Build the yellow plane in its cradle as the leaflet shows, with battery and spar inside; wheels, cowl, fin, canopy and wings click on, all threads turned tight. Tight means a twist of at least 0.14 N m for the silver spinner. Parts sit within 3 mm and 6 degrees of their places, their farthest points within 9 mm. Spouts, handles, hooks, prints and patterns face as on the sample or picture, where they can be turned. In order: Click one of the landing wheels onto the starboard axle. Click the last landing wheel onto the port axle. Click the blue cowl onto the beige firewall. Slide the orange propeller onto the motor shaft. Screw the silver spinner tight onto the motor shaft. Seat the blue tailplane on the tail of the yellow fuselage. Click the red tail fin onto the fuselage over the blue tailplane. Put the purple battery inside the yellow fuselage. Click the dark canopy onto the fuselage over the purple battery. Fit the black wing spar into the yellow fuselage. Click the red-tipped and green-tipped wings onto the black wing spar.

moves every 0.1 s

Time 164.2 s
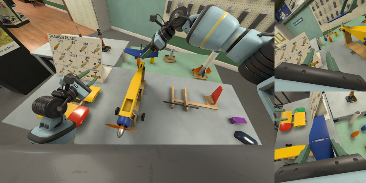C553 R509571371436576513521500598068e589534300 L445578339531518593567565465039e426622230 E500553

B507507490
hold
hold
hold
hold
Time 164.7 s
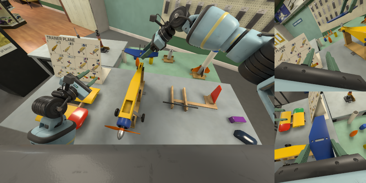C553 R509570371436576514521500598068e589534300 L445578339531518593567565465039e425622232 E500553

hold
hold
hold
R501507500
R501516501
R502525502
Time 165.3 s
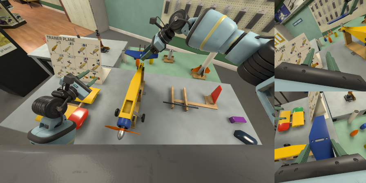C553 R509573371436576514521500598068e589536300 L445578339531518593567565465039e425622232 E500553

R502529502
R501526501
R501519500
R500509500
R500503500
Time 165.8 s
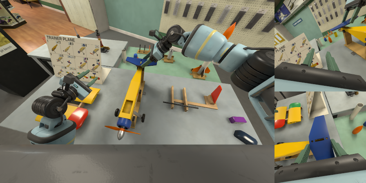C553 R510585371436576514521500598068e589542300 L445578339531518593567565465039e425622232 E500553

hold
hold
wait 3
R500505499500500499500
R500511498500500498500
R500513498
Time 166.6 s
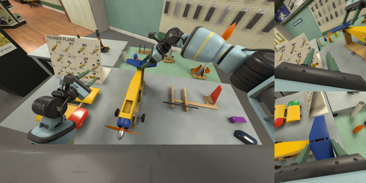C553 R510588371437577514521500598068e589542300 L445578339531518593567565465039e425622232 E500553

R500511500
R500507500
R500504500
hold
hold
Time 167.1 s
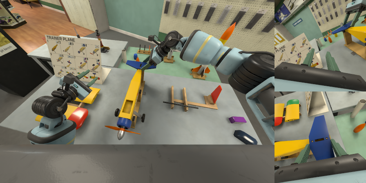C553 R510591371437577514521500598068e589544300 L445578339531518593567565465039e425622232 E500553

R501502500500501499500
hold
hold
R500502500500499499512
hold
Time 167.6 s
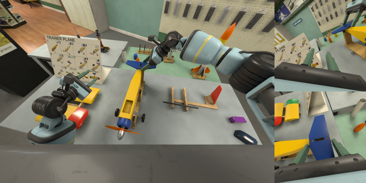C553 R510591371438577514521500598077e589544300 L445578339531518593567565465039e425622232 E500553

R500501500500500500500
hold
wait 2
R500499500
R504494499
R510487498
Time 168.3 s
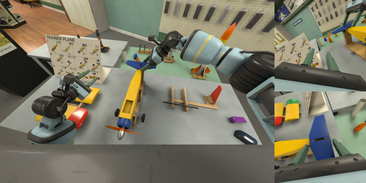C553 R510590370438577514521500598080e590543300 L445578339531518593567565465039e425622232 E500553

R515478493501501500500
R518472486500503500460
R524474475500507500460
R528480466500511500460e548479474
R530487462500515500464e548477468
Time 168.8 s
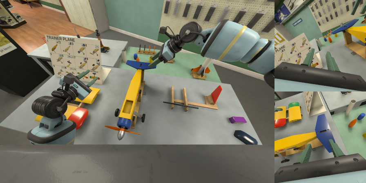C553 R522578360440577521532499595052e608534291 L445578339531518593567565465039e425622232 E500553

R529493460500517500500
R529497460500518500500
R530501460499519500500
R531501462499519501500
R532502463500519501500
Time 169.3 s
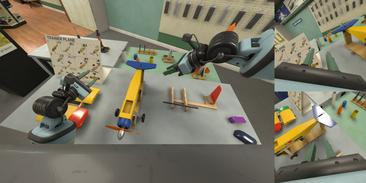C553 R539577338450577541563499578030e630528271 L445578339531518593567565465039e425622232 E500553

R535503466500519500500
R538503470499519500500
R541504476499519500500
R544504482499519500500
R549503490499518500500
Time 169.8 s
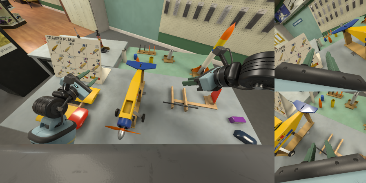C553 R558578324465576555584500554030e642534249 L445578339531518593567565465039e425622232 E500553

R554503496500518499500
R557505495500518499500
R557505492499518500500
R555505490500519500500
R552506489500519500500e501513464
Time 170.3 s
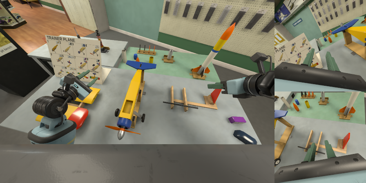C553 R588580320486577563598500522030e647540226 L445578339531518593567565465039e425622232 E500553

R546506491500518500500e499512472
R541507496500518500500e499508482
R538510505500517500500e499502495
R537516514500516500500e499499505
R531522519500512500500e500498512
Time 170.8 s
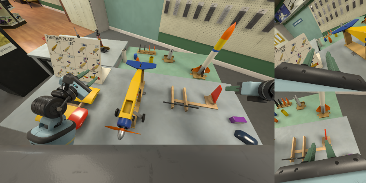C553 R614585320509577564599501485030e648543218 L445577339531518593567565465039e425622232 E500553

R523526520500507499500
R513525515
R505517509
R501509503
hold
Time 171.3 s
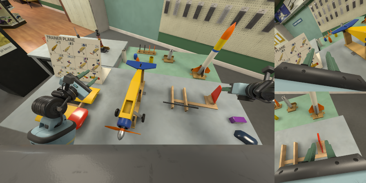C553 R621596327514577563598500479030e648542224 L445578339531518593567565465039e425622232 E500553

hold
hold
hold
R499507503500500501500
R498515505
R499524507
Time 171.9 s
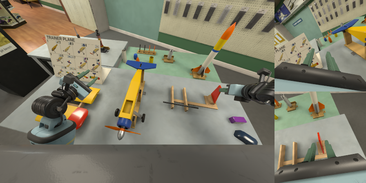C553 R620601328513577563598501479030e648542225 L445578339531518593567565465039e425622232 E500553

R499531509500499501500
R500532510
R501529509
R501521507
R501514504
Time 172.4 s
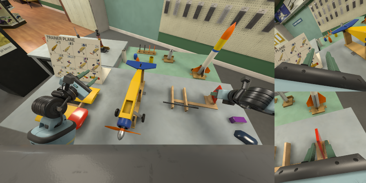C553 R620615332512577563598501480030e646542234 L445578339531518593567565465039e425622232 E500553

R501507501
R500502500
hold
R500500500500500500470
hold
hold
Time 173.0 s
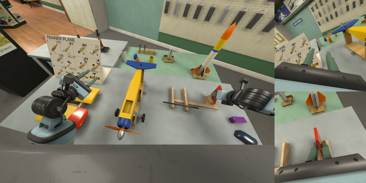C553 R621617333512577563598501480016e646543235 L445578339531518593567565465039e425622232 E500553

hold
hold
hold
R499493500
R499485501
R496477502
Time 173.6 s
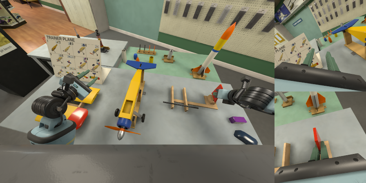C553 R621615333512577563598501479005e646542234 L445578339531518593567565465039e425622232 E500553

R491473503
R480472507e499493510
R469474512e496490522
R461476515e492488533
R456479516
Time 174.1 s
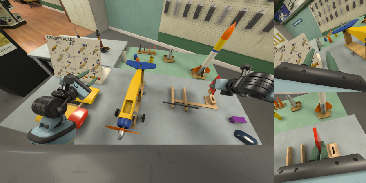C553 R610601337512577563598501480005e645538242 L445578339531518593567565465039e425622232 E500553

R454479517
R453480517
R454482518
R453483518e475485542
R452483518e473484540
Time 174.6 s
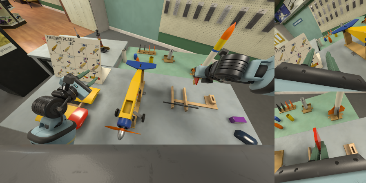C553 R585590346513577563598501479005e634531265 L445578339531518593567565465039e425621232 E500553

R453484518e470486538
R453486517e466490537
R453484517e464489534
R453487517e461489532
R453488517e460491529
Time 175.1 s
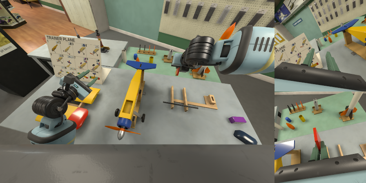C553 R559581356513577563598500479005e615525285 L445578339531518593567565465039e425622232 E500553

R452488518e457492527
R452488518
R452489517
R452491517
R451493518500501500500
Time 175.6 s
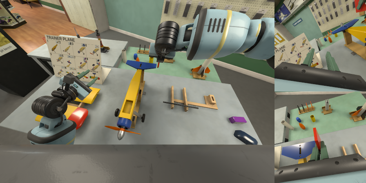C553 R532575366513577563598500479005e591522298 L445578339531518593567565465039e425622232 E500553

R452495518
R457499516e454502509
R464502513e462503505
R476506509e474505503
R487509505
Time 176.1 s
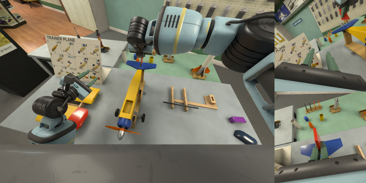C553 R508575375514576563598500478005e568524303 L445578339531518593567565465039e425622232 E500553

R495506502
hold
hold
hold
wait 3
R501504501499500501500
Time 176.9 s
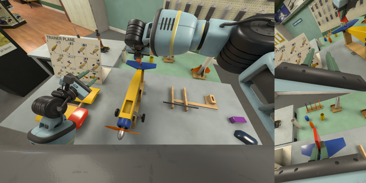C553 R507576375514576563598500478005e566525303 L445578339531518593567565465039e425622232 E500553

R502508501
R502510501
R501510500
R500510500
R499510500
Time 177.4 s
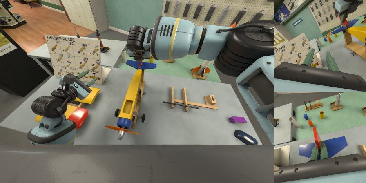C553 R508582376513577562598501478005e567527303 L445578339531518593567565465039e425622232 E500553

R499510500
R500510500
R500510498499500500500
R500513496497500499500
R501518494496499499500
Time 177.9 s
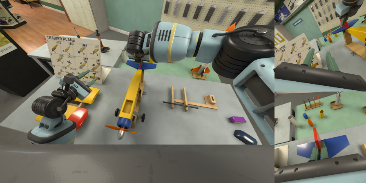C553 R507584376514577563598500478005e566530304 L445578339531518593567565465039e425622232 E500553

R501523493495499499500
R501524493494500499500
R501522493
R500516496496500500500
R500509498498500500500
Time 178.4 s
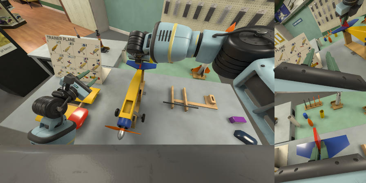C553 R507585376513577563598500479005e567530304 L445578339531518593567565465039e425622232 E500553

R500503500499500500500
R500498501
R500497501500500501500
hold
hold
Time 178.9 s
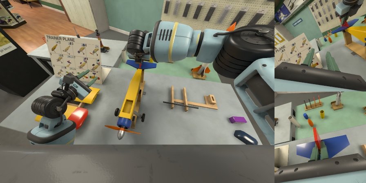C553 R507584376513577563598501479005e567529303 L445577339531518593567565465039e425622232 E500553

R500499499499500500500
hold
hold
R500502500
R500503500
hold
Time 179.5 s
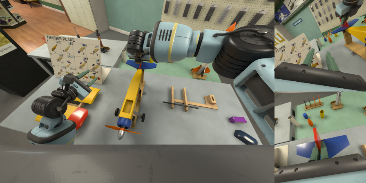C553 R508584376513577563598500479005e567529303 L445578339531518593567565465039e425622232 E500553

R500501499500500500524
hold
R500501500
hold
hold
hold
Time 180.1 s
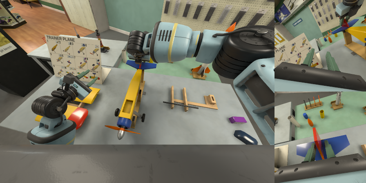C553 R508585376513577563598500479029e567530303 L445578339531518593567565465039e425622232 E500553

R500499499
R499494495
R498488490500500500520
R497479485
R498473480
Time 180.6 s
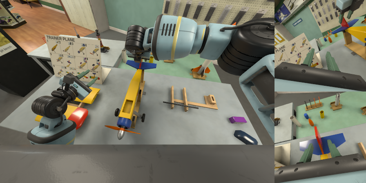C553 R507579371513577563598500479048e568526303 L445578339531518593567565465039e425622232 E500553

R505472476500502500500e511478495
R514476473499504500500
R526485468499506500500
R536495464500510500500
R541501463500513500500
